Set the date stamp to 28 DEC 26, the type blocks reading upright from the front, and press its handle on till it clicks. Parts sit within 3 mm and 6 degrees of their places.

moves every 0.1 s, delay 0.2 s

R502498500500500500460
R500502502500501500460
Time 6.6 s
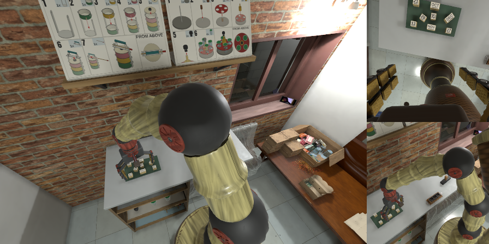C545 R441677342501600500583500555132e503541289

R496507506500504500460
R491517512500508500500
R487527519500512501500
R482536525501515501460
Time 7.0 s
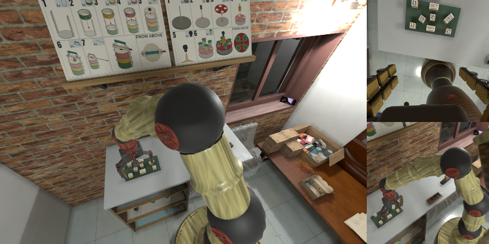C544 R439679344501600500586499551131e500542291

R479540529501517501460
R477543531501519501460
R477545531501520501460
R478543530501519501460
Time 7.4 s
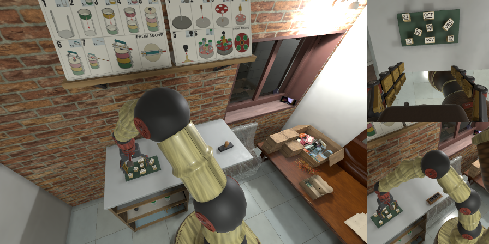C545 R431696355501600499595499530100e488551303

R480539528501517502460
R483533524501514502460
R487526518502512501463
R492516512502508501500
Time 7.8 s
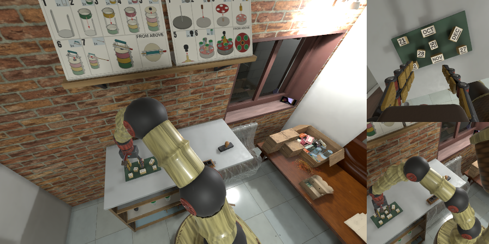C545 R422715367501600499600499504063e475566317

R496507507501504501500
R499501504501502501500
R500499501
hold
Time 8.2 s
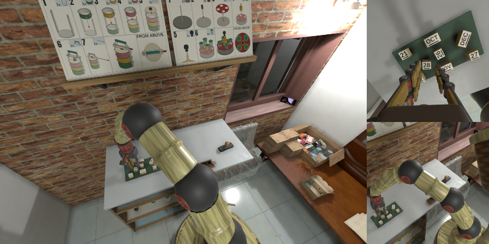C545 R418722372501600500600499493030e470574322

hold
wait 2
R502498500
R503497500
hold
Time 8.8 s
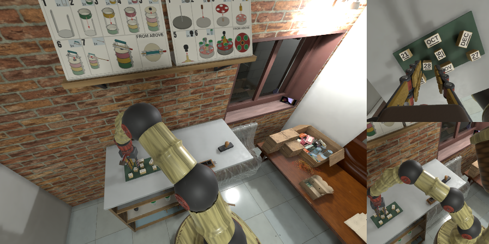C545 R418722372500600500600500493030e470575322

R502497499
hold
hold
R500500500
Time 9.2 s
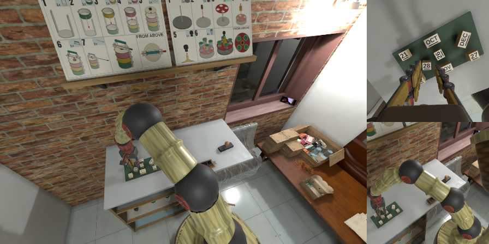C545 R418721372500600500600500493030e470574322

R499503500500499500500
R499507500
R500510500499499501500
R501511500499499501500
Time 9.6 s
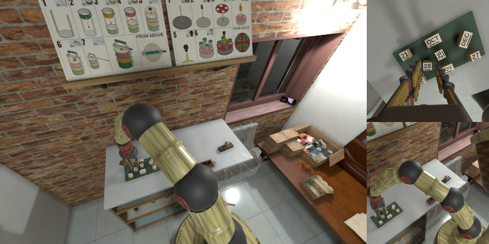C545 R418723372500600500600500494030e470575322

R502510500
R502508499
R501505499
hold
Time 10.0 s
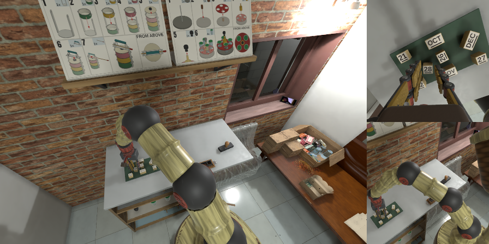C545 R418728372500600499600500495030e468578324

hold
R502498500501500500488
hold
R501498500500500500500
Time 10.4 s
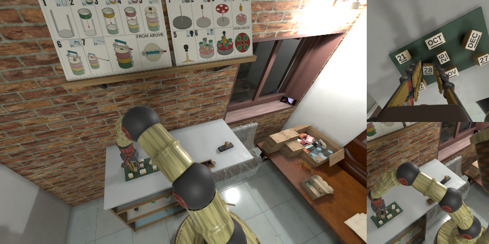C545 R418729372500600500600500495030e468579325

hold
hold
hold
hold
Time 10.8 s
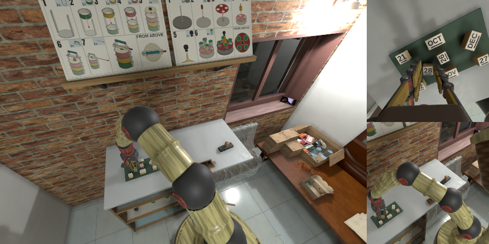C545 R417729372500600500600500495026e468579325

hold
R501498499500500500493
R501498499500500500504
hold
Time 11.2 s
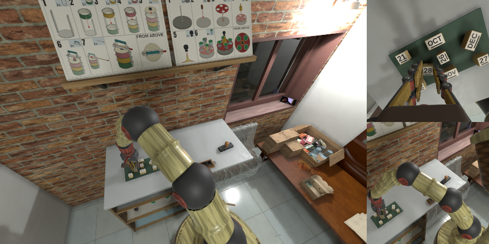C545 R418729372500600500600500495023e468579325

hold
hold
hold
hold
hold
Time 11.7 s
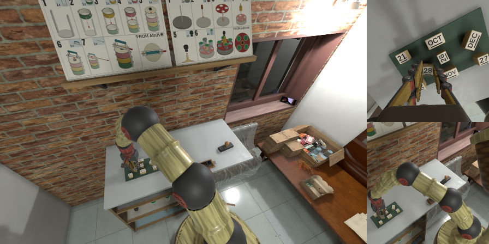C545 R417729372500600500600500495023e467579325

R502492500
R502484500
R502477500
R505475499
R515478500500498500500
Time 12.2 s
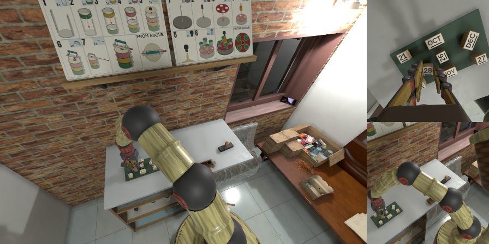C545 R418726372500600500600500495023e469577324

R526485501500497500500
R539492503499496500500
R550497504499495500500
R557499504500494500500
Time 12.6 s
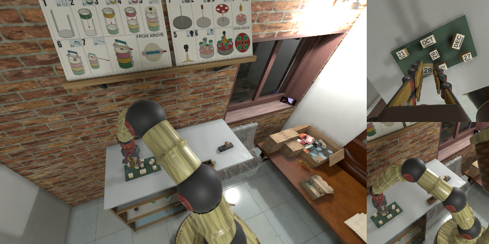C545 R423718372499600500600501497023e474571322

R560498503501494499500
R561498503500494499500
R561499504500494499500
R562500504500494498500
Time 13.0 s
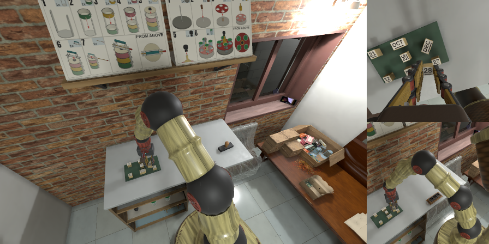C545 R446718374499600500600501505023e486565322

R562499504500494498500
R562498504500494499500
R562498504501493499500
R562499504501493499500
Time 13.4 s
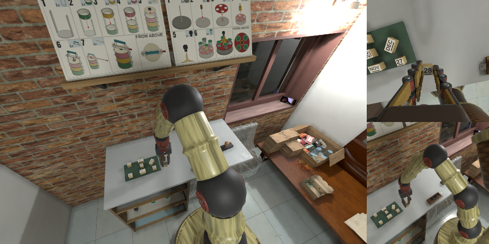C545 R472718375499600499599501514023e499561324

R562499504500494499500
R561500503500494498500
R558501503500494498500
R551503503500495498500
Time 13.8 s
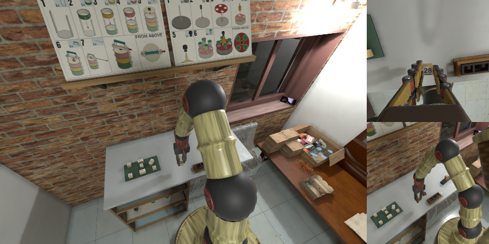C545 R498718377498600500597502524023e513558325

R543504503500496498500
R531505502501497499500
R520504502501498499500
R510502500
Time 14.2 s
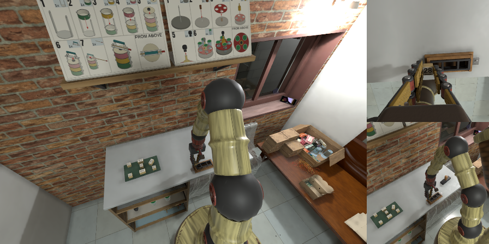C545 R519719378499600499595501531023e524559327

R503500499500499499500
R500499499
hold
hold
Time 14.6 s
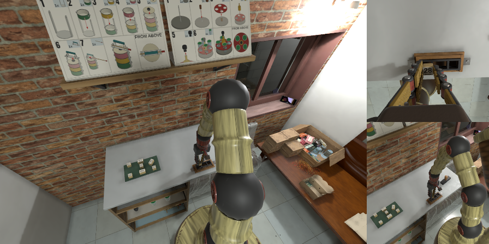C545 R525721379500600500594500533023e527560328

hold
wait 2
R498499498
hold
hold
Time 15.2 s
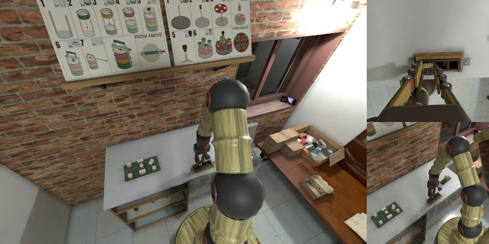C545 R525721379500600500594500534023e527560328

hold
R500499498
R499501497500501500500
R499503497
R499504497500501500500
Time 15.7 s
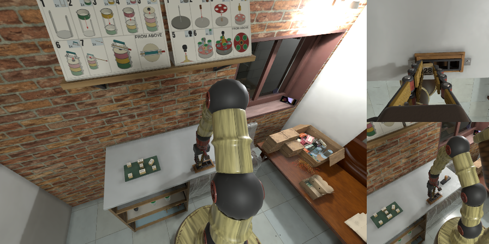C545 R524721379500600500594500534023e527560328

R499503498
R499503498
R500503499
R500503499
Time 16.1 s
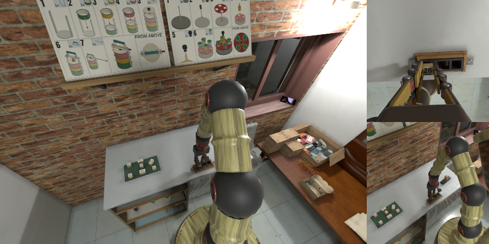C545 R524723378500600499595500532023e526561330

R500503499
R500503498
R500503498
R499503499e498503508
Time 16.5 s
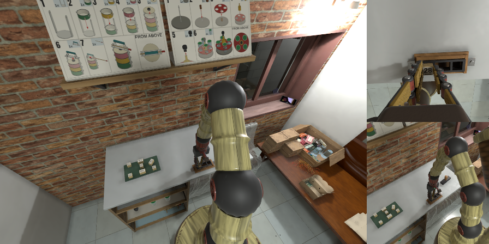C545 R524726378500600499595500532023e526563331

R499503499
R500503499
R500503498
hold
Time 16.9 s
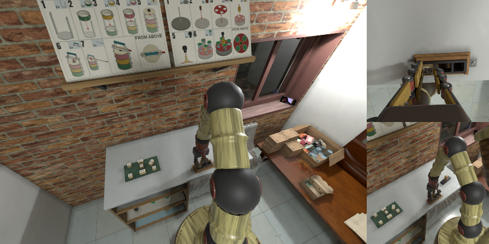C545 R524729378500600499595500532023e526565333

hold
hold
R500498499501500500510
hold
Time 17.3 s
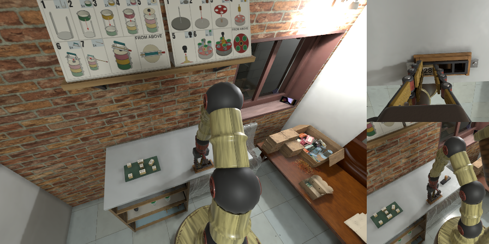C545 R524730378500600499595500532023e526565334

hold
hold
hold
hold
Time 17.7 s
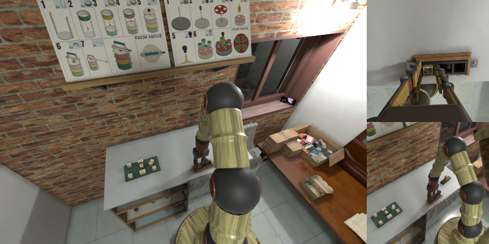C545 R524729378500600500595500532033e526565334

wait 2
R500494499
R499488499
R495483498
R489483497
R477485499
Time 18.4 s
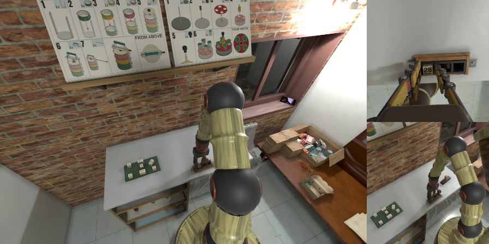C545 R524727378500600500595500532033e526564332

R464489500
R452494499499499500500
R446498499
R442499499500498501500
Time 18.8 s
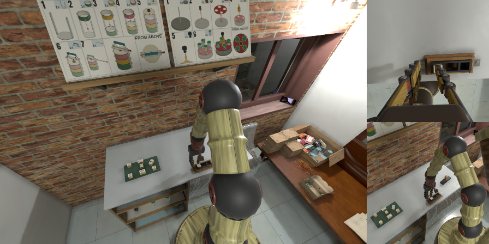C545 R514722378500600500595500532033e521560328

R441499498
R441498498
R441498498500499501500
R440498499500498501500
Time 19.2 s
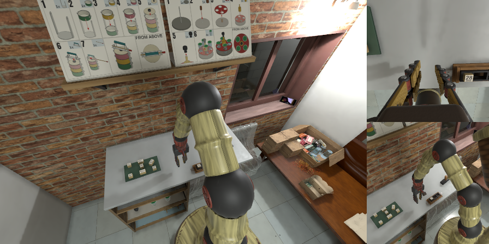C545 R491721378501600500594499534033e508562327

R440499499
R441499499500499502500
R441499499500499502500
R442499499
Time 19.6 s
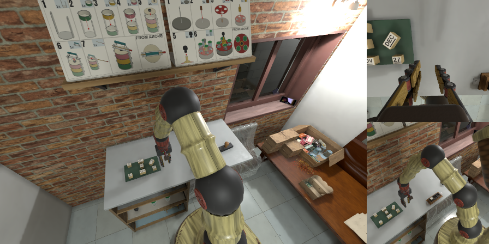C545 R465721378501600500593499536033e494565326

R445500499500499501500
R452500500500498501500
R460500500
R472500500
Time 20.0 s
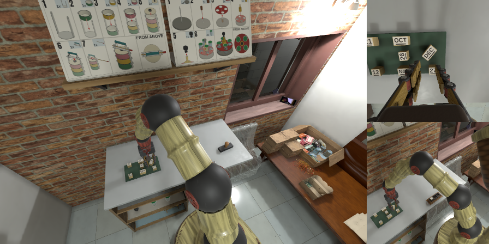C545 R441722378501600500593499537033e481570325

R482500500
R492499500
R498498500
hold
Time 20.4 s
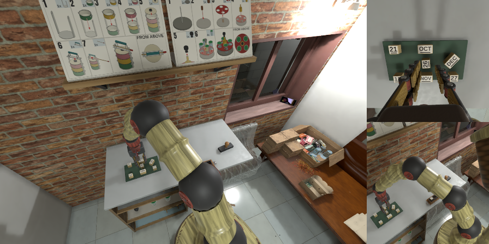C545 R427722378501600500592499538033e475575325

hold
R501499500
hold
hold
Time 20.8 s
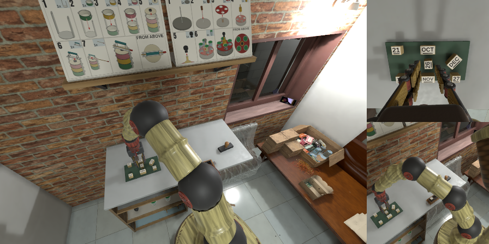C545 R426722378500600500592500538033e474575325

hold
hold
hold
R503498500
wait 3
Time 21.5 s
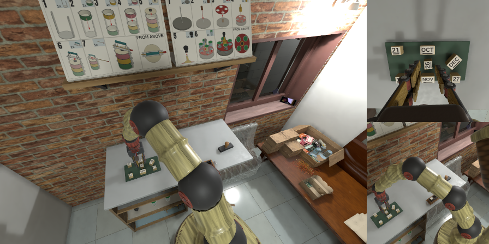C545 R427722378500600500592500538033e474575325

R501500500500499501500
R501503500
R502507500
R501509500
R501511500500499500500
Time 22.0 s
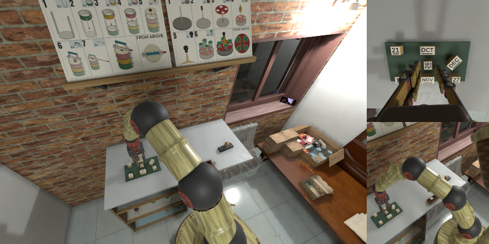C545 R426723378500600500592500539033e474575326

R501511499
R502509499500500500500
R502505499
hold
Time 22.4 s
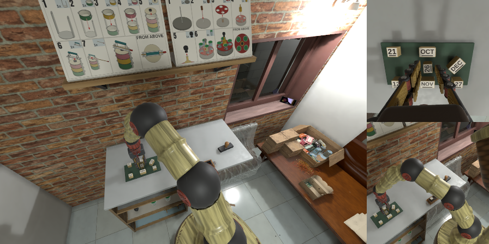C545 R426728378500600500592500540033e473578328

hold
R501498500500500500483
hold
hold
hold
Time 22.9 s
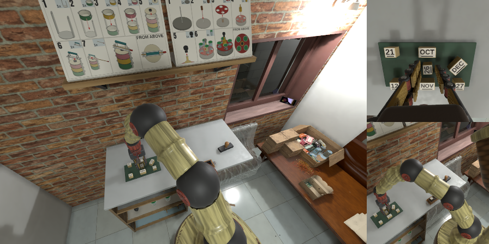C545 R427730378500600500592500540033e472580328

hold
hold
hold
hold
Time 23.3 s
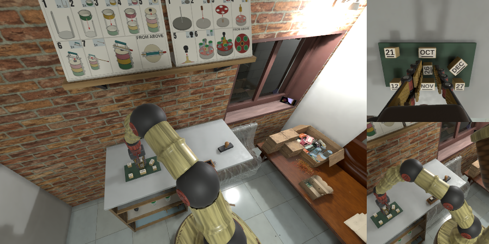C545 R426730378500600500592500540023e472580328

hold
R501498499500500500493
R501498499500500500504
hold
hold
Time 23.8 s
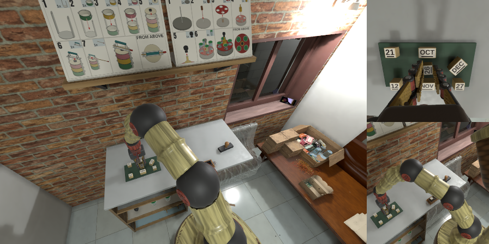C545 R426730378500600500592500540021e472580328

hold
hold
hold
hold
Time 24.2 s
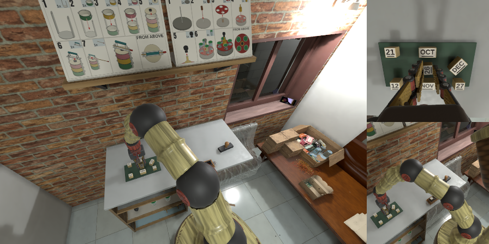C545 R426730378500600500592500540021e472580328

R502492500
R502484500
R502477500
R505475499500502500500
R515478501500506500500
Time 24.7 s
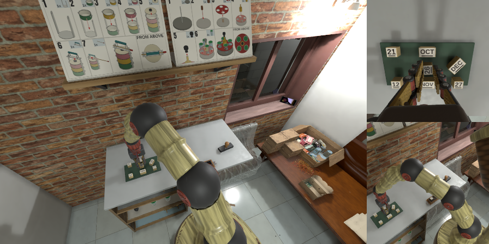C545 R427727378500600500592500540021e473578327

R528485502499510500500
R543493502499516500500
R554497503500521500500
R561498503500524500500
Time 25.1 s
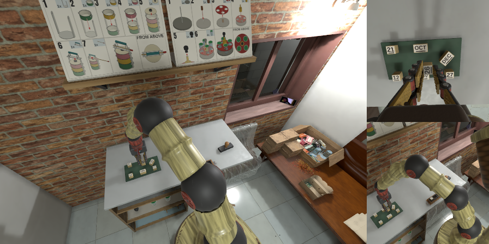C545 R433719378500600500595500532021e479571325

R565498503500525499500
R567499502500526499500
R566499503500527499500
R567498503500527499500
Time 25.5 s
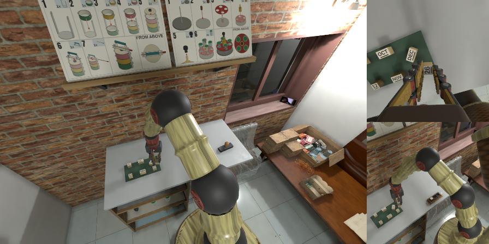C545 R457719380499600500600501498021e492565326

R567499503500526499500
R567499503500526499500
R567499503500526498500
R567498504500527498500
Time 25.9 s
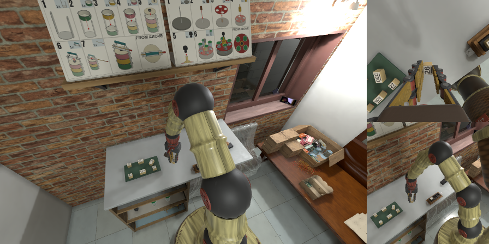C545 R485719381498600500591502460021e507562326

R566499503500527499500
R565500503500526499500
R563501503500524498500
R555503503500522498500
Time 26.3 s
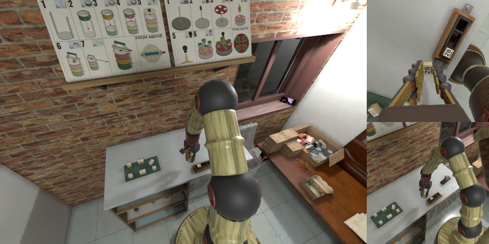C545 R513719382498600500568501427021e521560327

R546504502500519498500
R533504501500513498500
R521504500500508499500
R511503500500504499500
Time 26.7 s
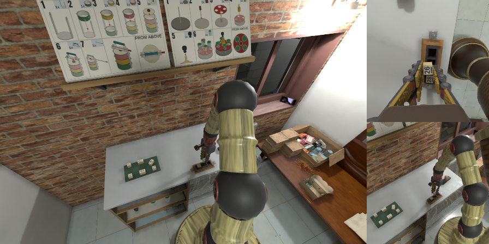C545 R536720384499600500541500409021e533561329

R504501500501502499500
hold
hold
hold
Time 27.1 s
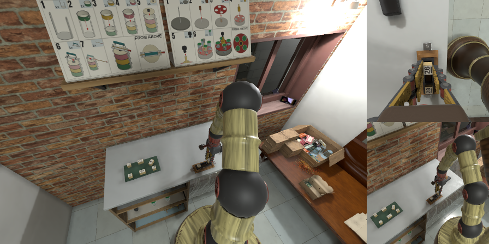C545 R542722384500600500533500406021e536563330

hold
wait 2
R498498498
hold
hold
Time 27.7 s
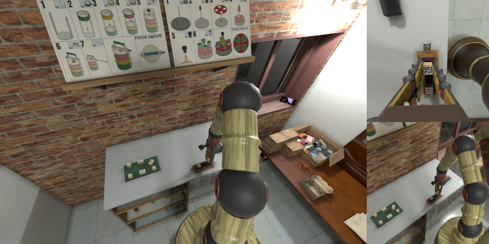C545 R542722384500600500533500406021e536563330

hold
hold
R500501498
R500503498
R499503498
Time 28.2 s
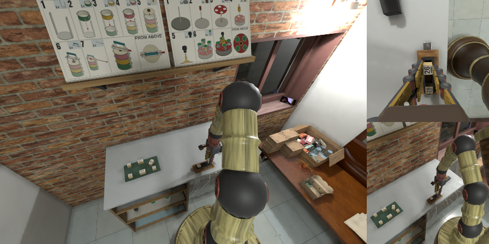C545 R542722384500600500533500406021e536563330

R499503499500501500500
R500503499
R500503499
R500503499
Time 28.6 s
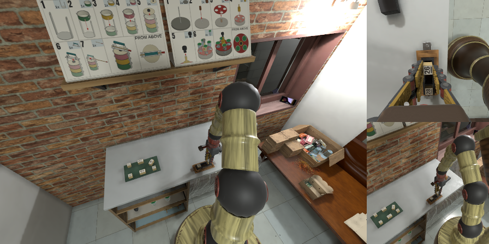C545 R542724384500600500533500406021e536564332

R500503498
R500503498
R499503499
R499503499
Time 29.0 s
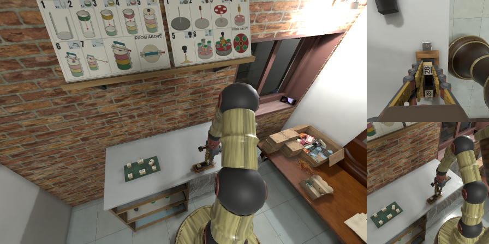C545 R542726383500600500532500405021e536565333

R500503499
R500503499
R500503499
hold
